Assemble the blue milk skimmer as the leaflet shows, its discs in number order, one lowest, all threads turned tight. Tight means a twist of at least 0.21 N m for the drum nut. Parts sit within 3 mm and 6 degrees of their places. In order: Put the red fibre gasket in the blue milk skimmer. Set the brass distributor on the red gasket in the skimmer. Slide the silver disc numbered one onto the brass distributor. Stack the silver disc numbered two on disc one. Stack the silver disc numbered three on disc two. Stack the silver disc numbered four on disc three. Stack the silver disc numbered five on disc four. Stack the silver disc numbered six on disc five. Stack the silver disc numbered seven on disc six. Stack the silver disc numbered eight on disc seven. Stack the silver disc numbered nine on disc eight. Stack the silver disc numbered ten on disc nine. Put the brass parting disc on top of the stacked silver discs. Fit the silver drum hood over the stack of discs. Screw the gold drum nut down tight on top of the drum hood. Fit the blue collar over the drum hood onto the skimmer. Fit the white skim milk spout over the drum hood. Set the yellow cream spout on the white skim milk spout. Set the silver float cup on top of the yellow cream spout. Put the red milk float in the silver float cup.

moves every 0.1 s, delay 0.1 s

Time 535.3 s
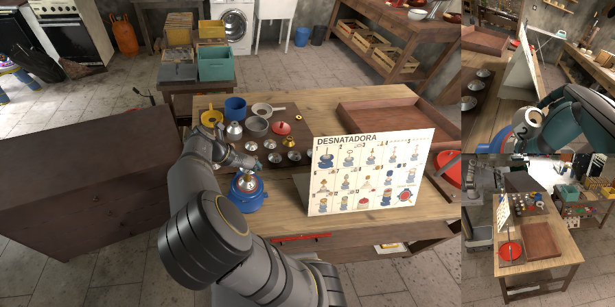C549 R512635354518590540592498462038t513504604i512574605m505536560e490563272 E494549

R501500500500501500500
R501500501
hold
hold
R501509500
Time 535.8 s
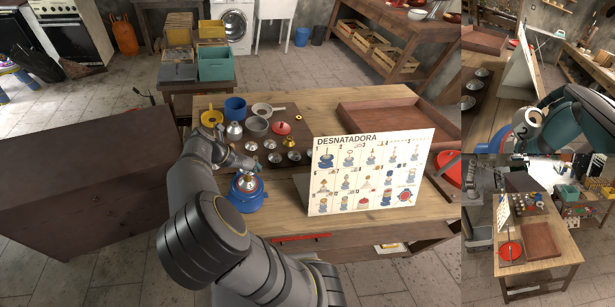C549 R512636353519590540592498461038t513504604i512574605m505536560e490564272 E494549

R502518500
R502528500
R501532500
R501535500
R501536500
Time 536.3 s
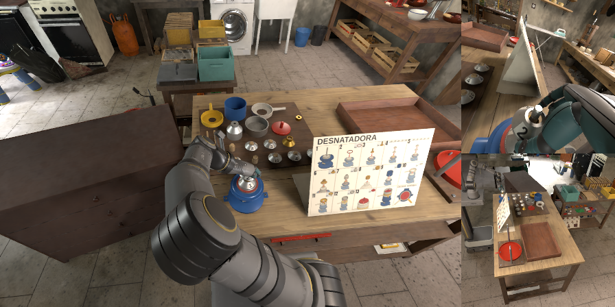C549 R512645353519590540592498461038t513504604i512574605m505536560e487567274 E494549

R501531500
R501524500
R501514500
hold
hold
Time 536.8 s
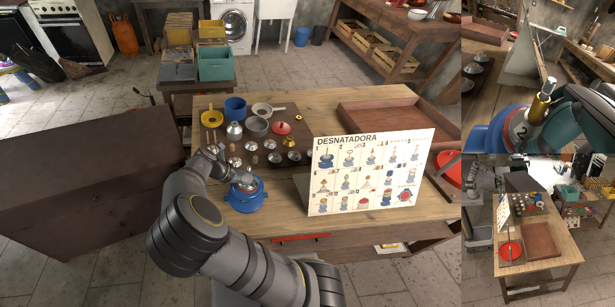C549 R512655353519590540592498461038t513504604i512574605m505536560e483572277 E494549

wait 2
Rt499501500i500499500
Rt500501500i500501500
Rt500499500
Rt500498500i500502500
Rt500497500i500502500
Rt500497500i500504500
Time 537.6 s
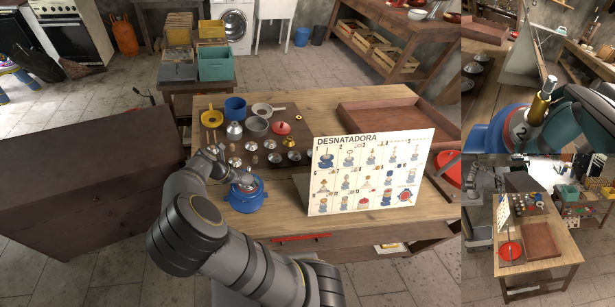C549 R512655353519590540592498461040t512503604i512575605m505536560e483573277 E494549

Rt500494500i500506500m500500501
Rm500500502
Rt500497500
hold
R501493501
R501481501
